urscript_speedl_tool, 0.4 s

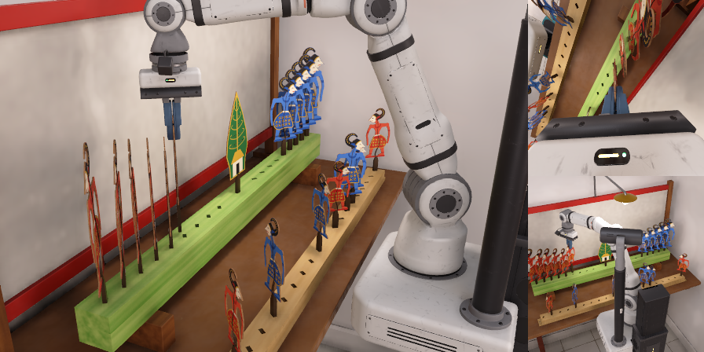R -173 317 997, 0 100 -1, -98 0 -18, 2. Base. Camera 1468, 0 38 93, 100 0 0

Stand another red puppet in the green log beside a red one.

speedl(in_tool([0.013, -0.016, 0.007, 0.00, 0.00, 0.00]), a=5)
rq_move(255)
set_base([0.000, 0.000, 0.000])
